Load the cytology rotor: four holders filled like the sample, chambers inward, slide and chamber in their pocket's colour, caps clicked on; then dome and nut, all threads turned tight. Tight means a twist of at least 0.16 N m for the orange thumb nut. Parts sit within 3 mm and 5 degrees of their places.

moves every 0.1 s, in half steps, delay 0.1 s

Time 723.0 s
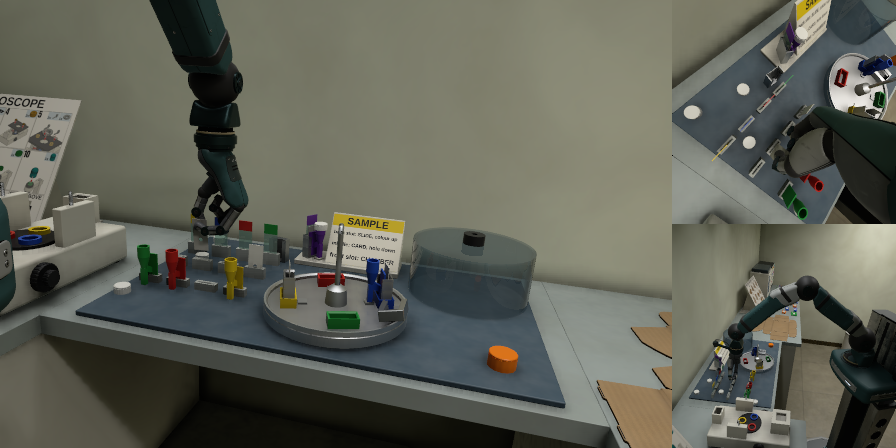C515 R446557445441580514578560482000t517546617i520542564m504547617e440441372

hold
hold
hold
hold
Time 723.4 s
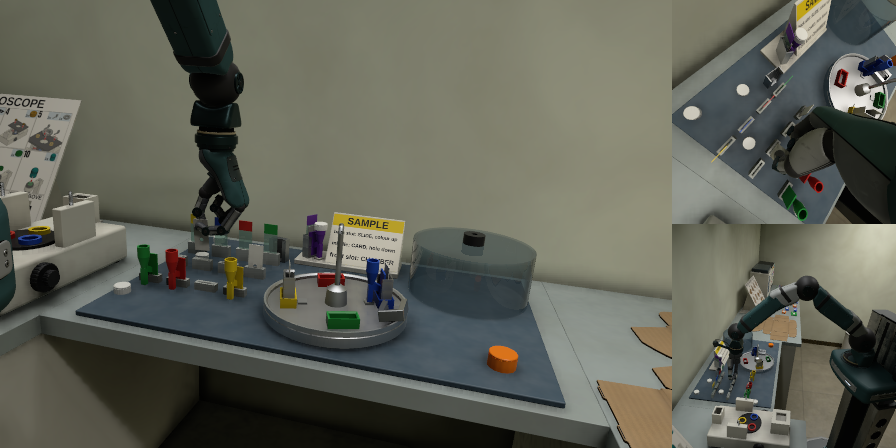C515 R446557445441580514578560482000t517546617i520542564m504547617e440441372

R501504502494506502500
R502508503487510502500
R505510504487512502500
R504510502488510501500
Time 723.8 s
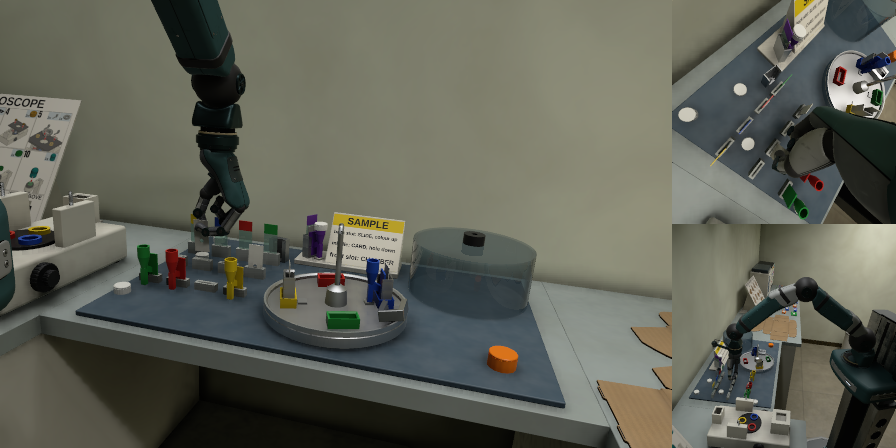C515 R447557446441580513576560476000t517546617i520542564m504547617e441443374

R503510500
R500512500
R500514500
R500514500
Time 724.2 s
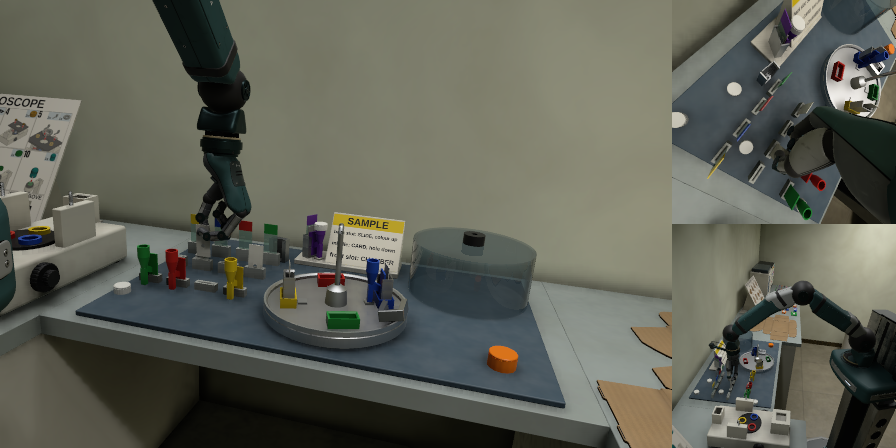C515 R447559446441580511575559470000t517546617i520542564m504547617e441447376

hold
hold
hold
R500504500
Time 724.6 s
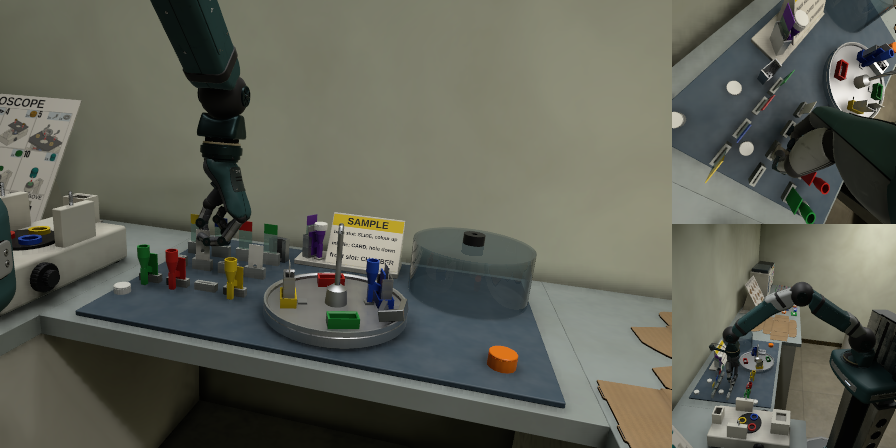C515 R447562446441580511575559470000t517546617i520542564m504547617e441448376

R500510500
R500512500
R500510500
R500506500
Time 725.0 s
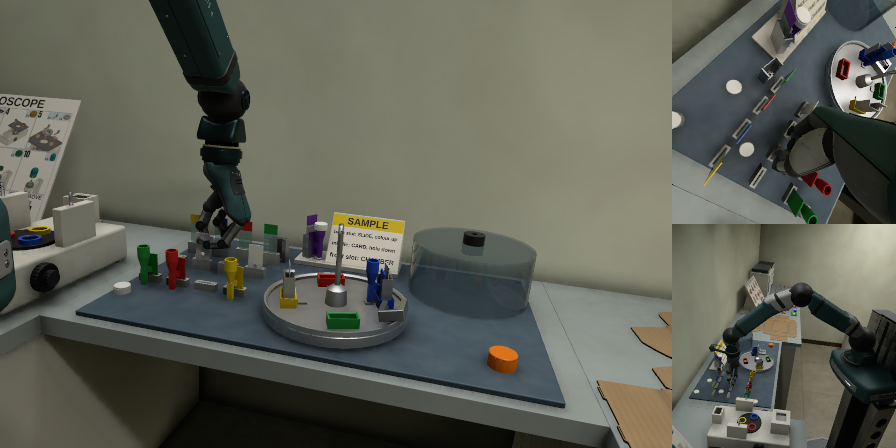C515 R447563446441580511575559470000t517546617i520542564m504547617e441449377

hold
hold
Rt507506500m501497499
Rt517514494m501495498
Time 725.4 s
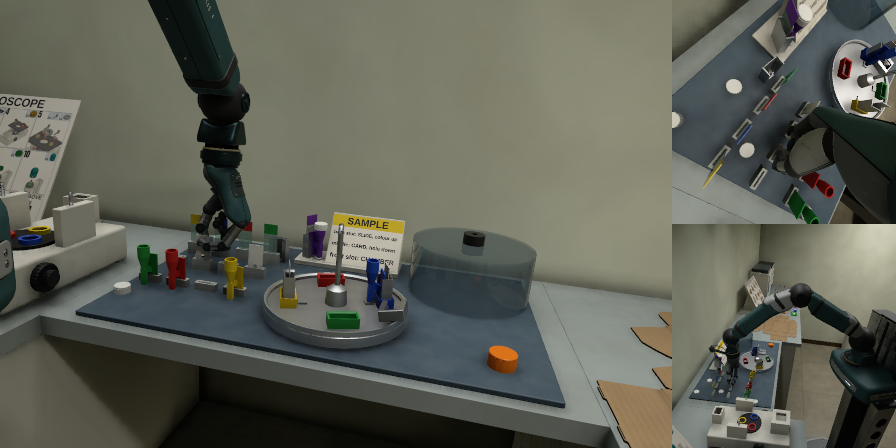C515 R447564446441580511575559470000t517546617i520542564m504547617e442449377

Rm500493496
Rt514510494m500497498
Rt508504497m500500499
Rt504502499m500504501
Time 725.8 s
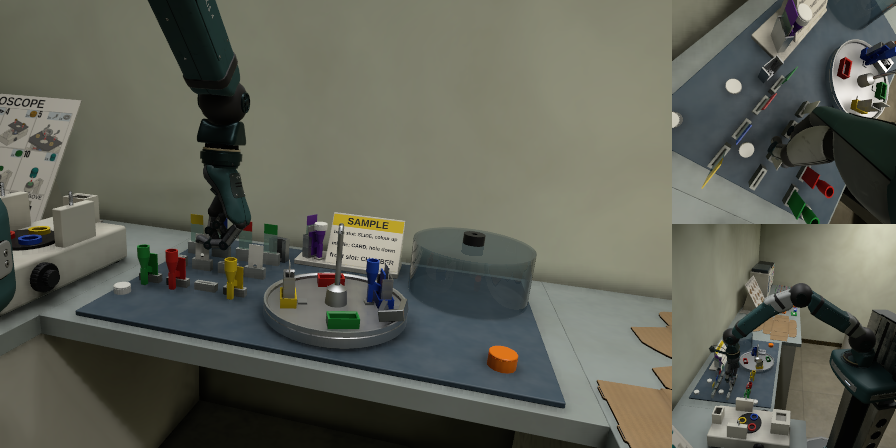C515 R447564446441580511575559470000t534559612i520542564m505541614e442449377

Rm500506503
Rm500508504
Rt499500500m499503502
Rm499498500
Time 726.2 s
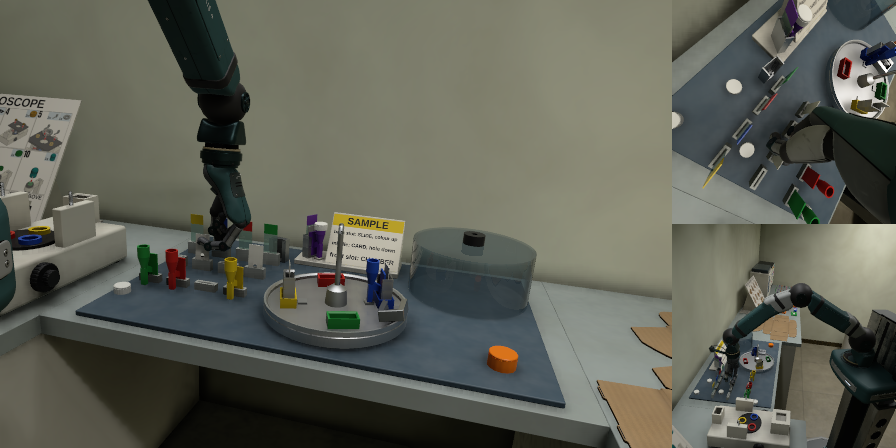C515 R447564446441580511575559470000t538560611i520542564m505547617e442449377

Rm500496498
hold
R500498500
R499486498
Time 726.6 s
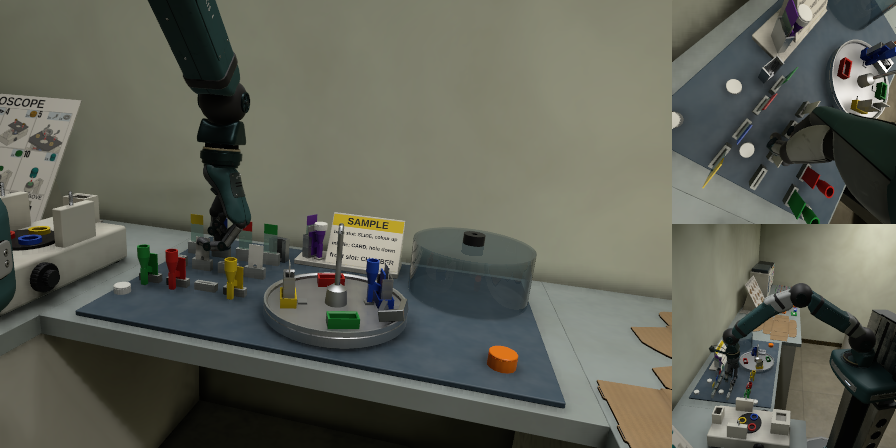C515 R447564446441580511575559470000t538560611i520542564m505545616e442449377

R499472498
R499456498
R499448498
R499452498
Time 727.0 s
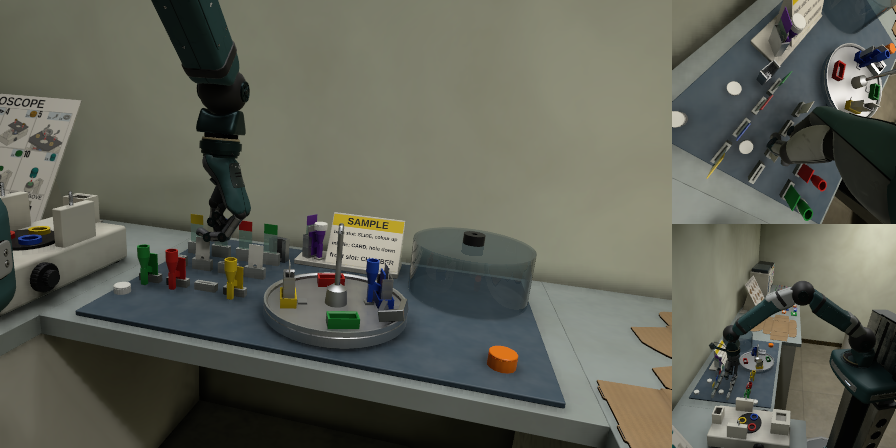C515 R447558446441580511575559470000t538560611i520542564m505545616e441446375

R500460500
R500476500
hold
hold
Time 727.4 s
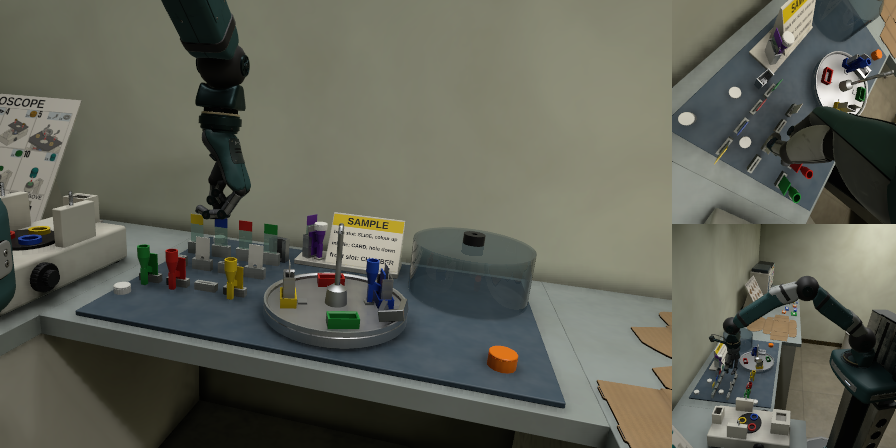C515 R447550446441580511575559470000t538560611i520542564m505545616e440441372

hold
Rt482462513i500495526m501493474
Rt481442514i499518554m501498459
Rt486438511i497549560
Rt489459501i497560538
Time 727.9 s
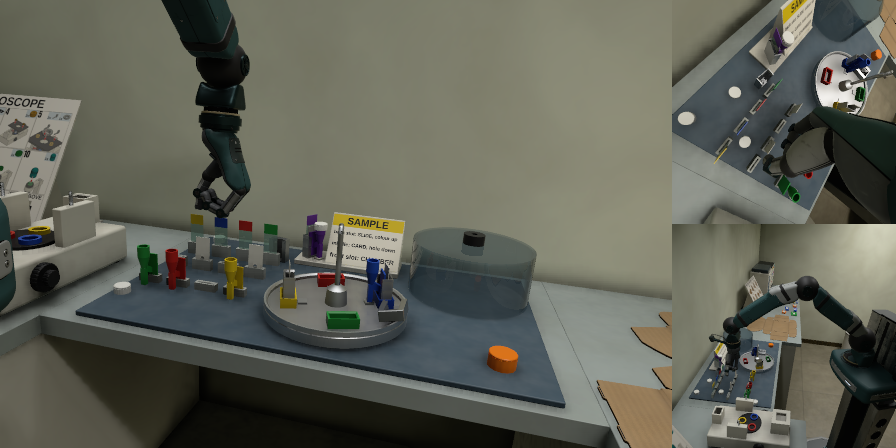C515 R447550445441580511575559470005t523522625i521543603m506539584e440441372

Rt494477497i495550508
Rt495489497m500501499
Ri498512497
hold
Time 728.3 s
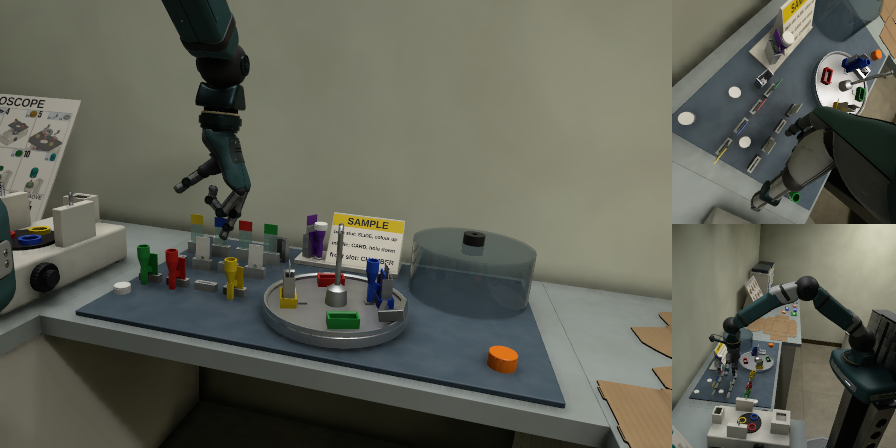C515 R447550445441580511575559470068t516489624i516603625m506543575e440441372

hold
hold
R504478499t500511501i500489501
R511454495i500487501
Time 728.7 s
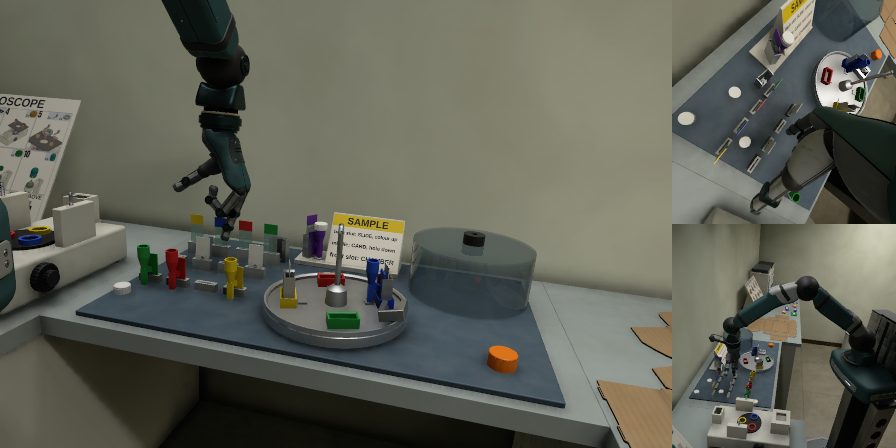C515 R447550445441580511575559470071t515488623i515604624m506544575e440441372

R532442479509500499500t500515501i500487501
R555444463518500497500t500512500i500489500
R575462451523500494500t500512500i500488500
R585486444526500491500t500512500i500489500
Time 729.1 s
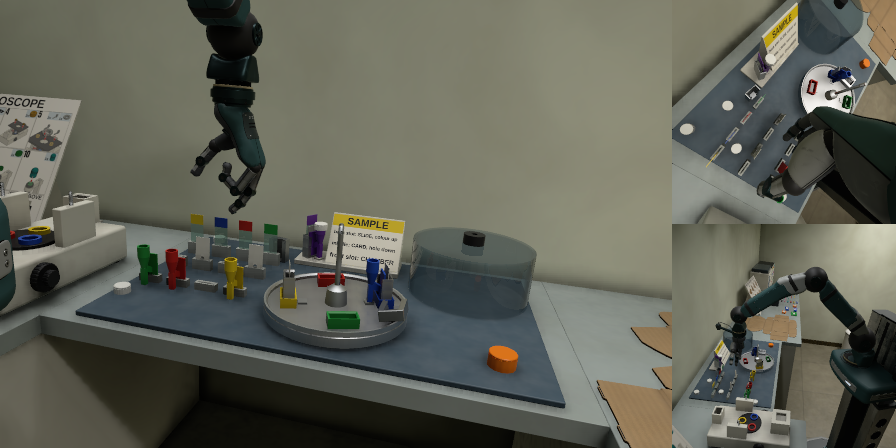C515 R455538441443580518576560475045t515505625i515587626m506544575e442432365

R588500441531500488500t500506500i500497500m500500499
R590500440533500484500t501519498i501485498m500500497
R592500439534498478500t500502500i500498500m500500499
R592500439534500475500t500511499i501486498m500500499
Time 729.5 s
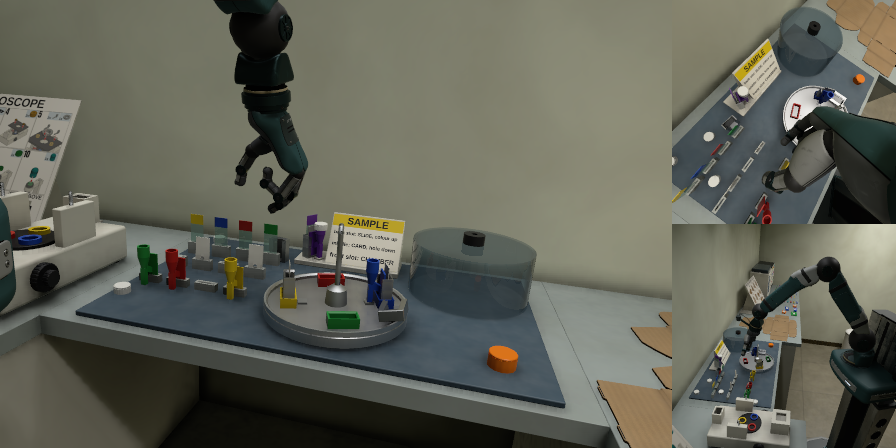C515 R474538429451579536582556488025t516519624i516574625m506544573e447423351

R592502439532502472500t499494501i499506501m500500502
R592502439529502469500
R592500439527502466500
R592502439523502464500t500497500
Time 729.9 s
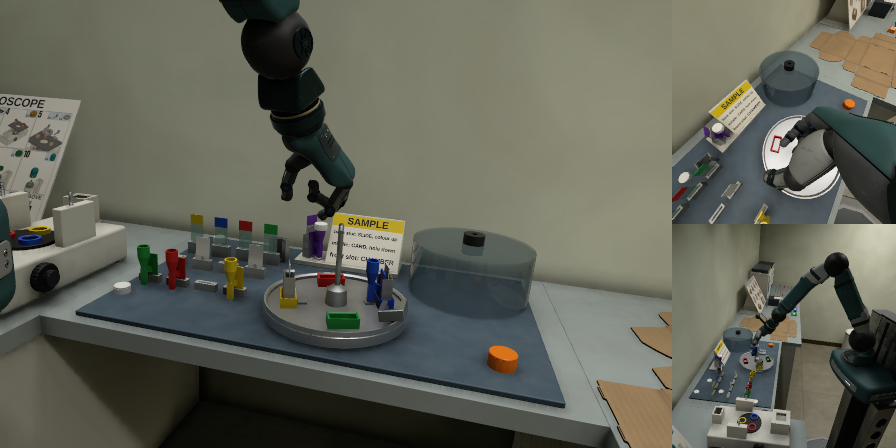C515 R493538417468578554592539499028t515517625i515577626m506544574e452418342

R592502439520504463500
R591504442516506464500
R586520445513508466500
R578540451509508471500
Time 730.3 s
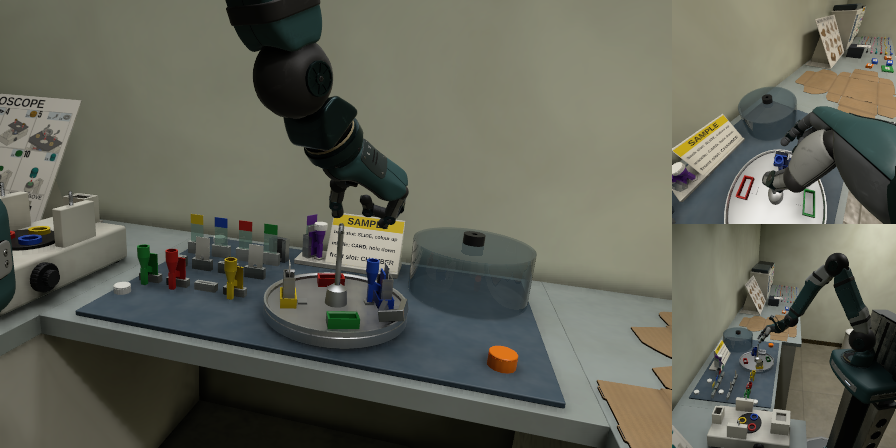C515 R513538405489575565599514500031t515515625i515578626m506544574e459419338

R556568465506506478500
R534584478502504486500
R516576488
R506556495500502497500
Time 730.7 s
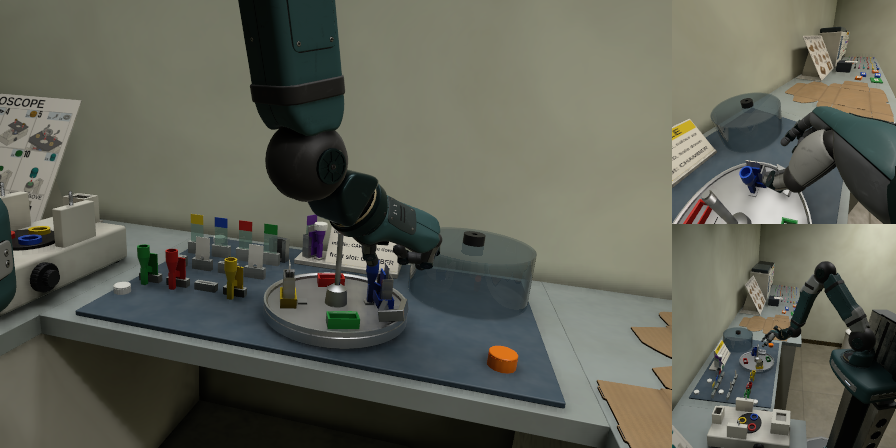C515 R523553399501573568600501497031t515515625i515578626m506544575e472430343

R502530499
hold
R500500500500500500500
hold
